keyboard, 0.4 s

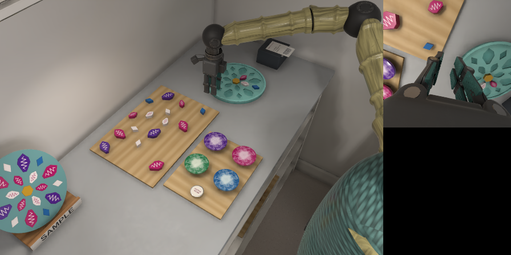R 83 922 1063, 1 100 -1, 44 0 90, 27. Base. Camera 1823, 0 74 68, 100 0 0

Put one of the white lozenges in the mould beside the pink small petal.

> a89 s44
